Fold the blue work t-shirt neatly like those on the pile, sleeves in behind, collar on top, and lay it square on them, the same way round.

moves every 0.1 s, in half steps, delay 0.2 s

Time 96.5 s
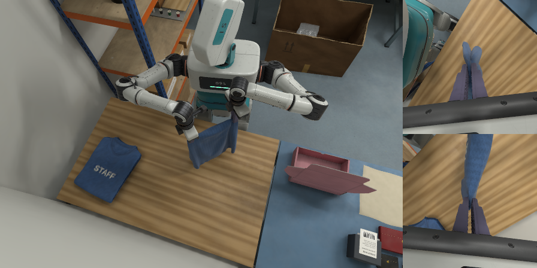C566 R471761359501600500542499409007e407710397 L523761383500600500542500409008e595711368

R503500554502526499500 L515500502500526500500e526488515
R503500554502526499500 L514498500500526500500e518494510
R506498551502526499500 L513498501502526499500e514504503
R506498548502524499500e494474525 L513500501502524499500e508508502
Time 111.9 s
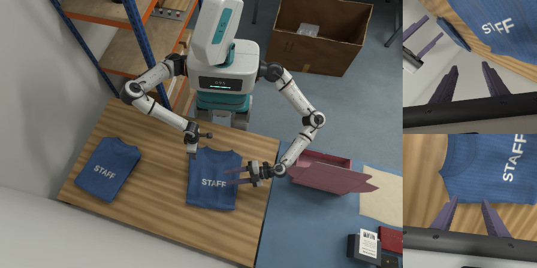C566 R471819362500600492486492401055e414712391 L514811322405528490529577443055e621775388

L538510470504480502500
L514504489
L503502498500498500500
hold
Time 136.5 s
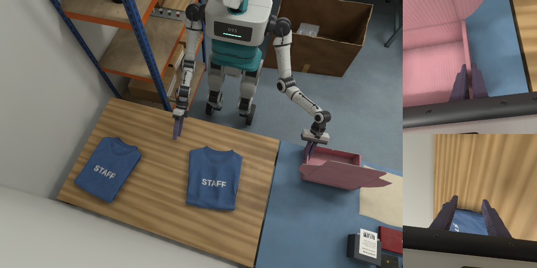C566 R444820387478567429520574564055e460806504 L625837357486582445403501525009e604801460

L472498494500502500500
L474500495500504500500
L476500496
L476500496
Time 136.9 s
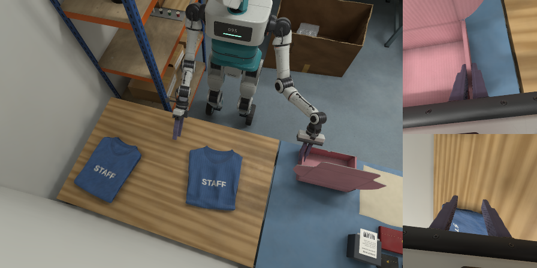C566 R444820387478567429520574564055e460806504 L619837356485582445404500527009e601801460

L478500495498502501500
L481500496
L486498497500502500500
L492498498
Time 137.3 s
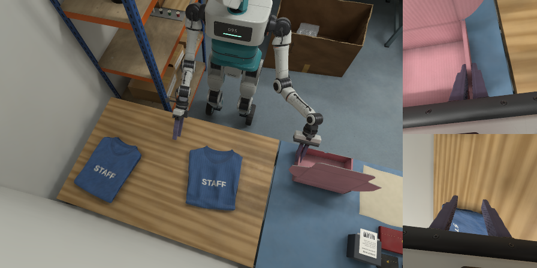C566 R444820387478567429520574564055e460806504 L614837355484582445404500528009e599801459

hold
hold
L500500500500502500513
hold
L500500500500500500500
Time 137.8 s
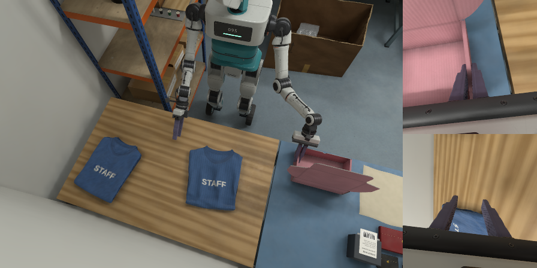C566 R444820387478567429520574564055e460806504 L613837354484582445404500529009e598801459

hold
hold
hold
L500500500500500500514
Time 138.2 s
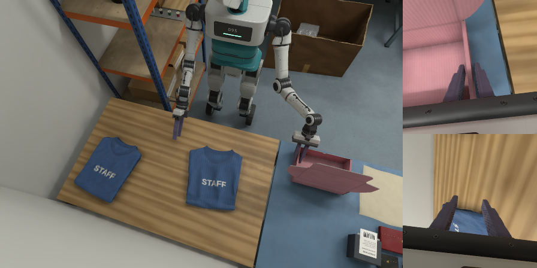C566 R444820387478567429520574564055e460806504 L613837354484582445404500529022e598801459

hold
hold
hold
L501490506500500500504
L504474518
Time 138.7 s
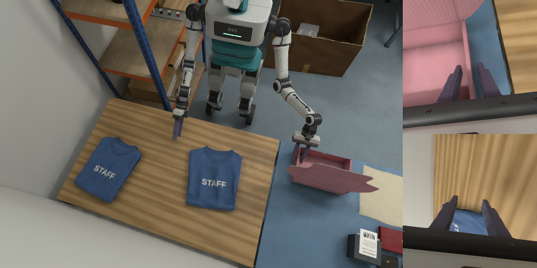C566 R444820387478567429520574564055e460806504 L613837354484582445404500529036e598801459

L508458528
L511448536
L508438540e500502504
L501432539e496498498
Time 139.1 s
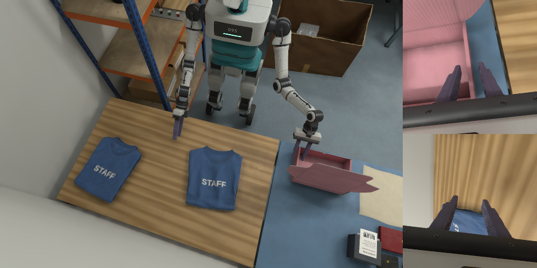C566 R444820387478567429520574564055e460806504 L614832358484582445404500529040e598802460

L496446531
L497474514
hold
L500500500
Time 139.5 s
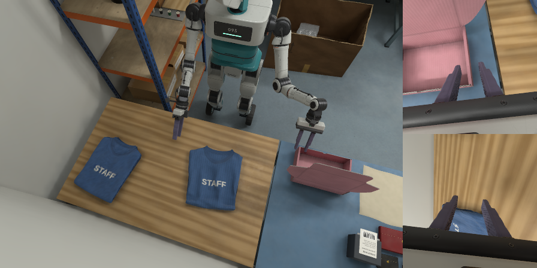C566 R444820387478567429520575564055e460806504 L614818366484582445404501529040e598803461

hold
R503500498500500500497 L491498501499502498500
R512500493 L479498504499508494500
R519502488500498500500 L465498505496512490496
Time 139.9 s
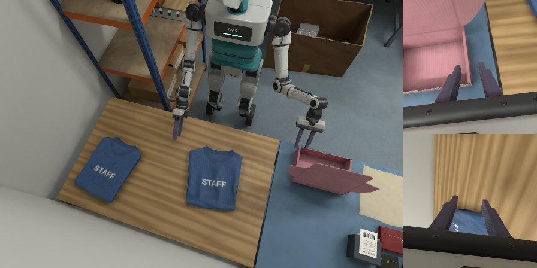C566 R444820387478567429520574564055e460806504 L614818366484582445404500529040e598802461

R522502486 L458498508495514489500
R524502485500498500495 L450498507494514487494
R527502483 L447498505494516487500
R529506482502498499496 L442498505493518485497
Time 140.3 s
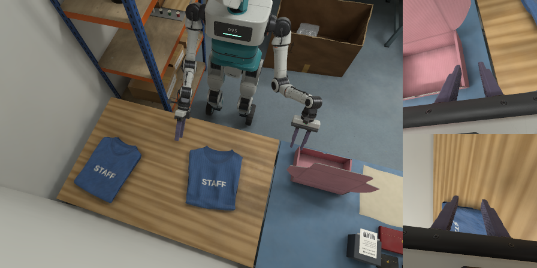C566 R447820385478567429520574564052e462805502 L609817367485582445407506535040e596804463

R527506483 L437498504493520485500
R527506483500498500496 L429500504495520484497
R529506482 L427502503494520483500e477508512
R529508482500498500495 L425504500491522482497e475508513
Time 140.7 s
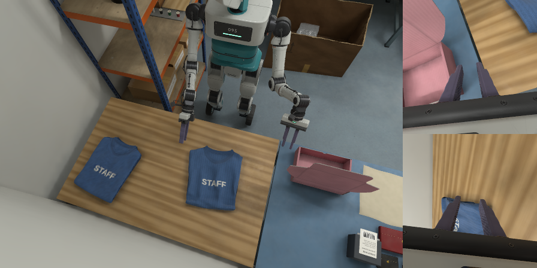C566 R453821381480568429519574565043e465803499 L594817368486581442414520548031e593807467

R529508482500496500500 L423504498491524482500
R526508481500496500496 L421506498493524481497
R526510481502498499500 L420508496493524481500
R526512481502498499495 L420510496491524482496
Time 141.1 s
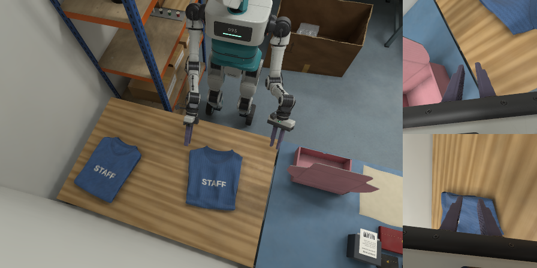C566 R460823377481567429518574565034e468802496 L578817369488579440427534559025e588809469

R524512482 L420512493490524480500
R523512483500496500496 L424516491492524479497
R521514485 L426516487491522482500
R518516484500498500495 L430518487491524482497
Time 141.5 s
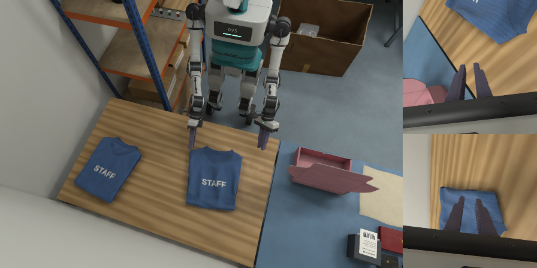C566 R465825373482568429517573566025e471799493 L560820367489577437445548569018e585809470

R518516484500498500500 L435518486491524482500
R515516486502498499496 L441520485491522482497
R513516490502498499500 L446522484493522481500
R511514488500496500497 L452524483494522483500
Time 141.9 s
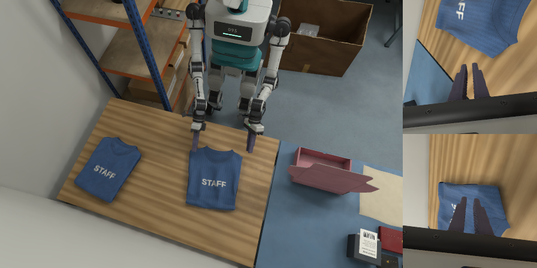C566 R470829369484568429515573567016e474797491 L544823364489575434466559573012e582808468

R511514488 L458526482492520484500
R510516489500498500500 L465524482493520485500
R509516492 L471524483493520485500
R506514491500498500492 L477524482494518487492
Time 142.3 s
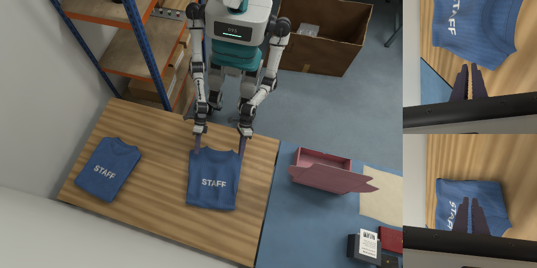C566 R472832367485569429514573567008e475795489 L534829360489573432487567573008e580805465

R505514492 L482524483494516487500
R503512493502498499500 L485522483494514490500
R504512495 L489520486495512492500
R502508496 L494514490496508493500
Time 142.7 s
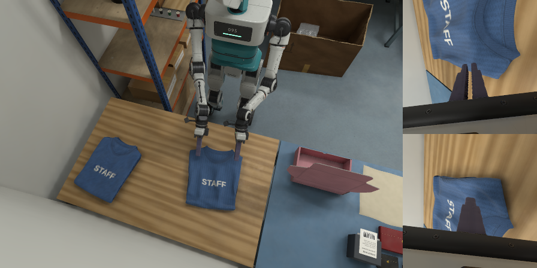C566 R474836365486569429513572568000e476794487 L528834356488571431505570571002e579803463

L499506494498504497500
R500500500
L501500502
hold
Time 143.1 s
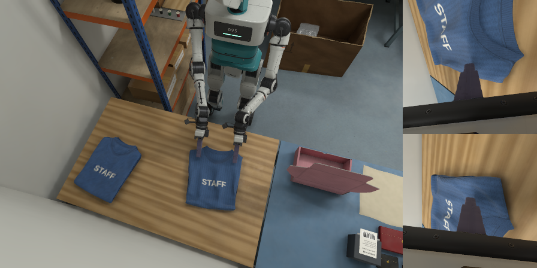C566 R474837364487570429513572568000e476792486 L526837354487569429513572568000e579803461

R500506500 L500508500
R500518500 L500518500
R500524500 L498526501
R500524500 L500524500
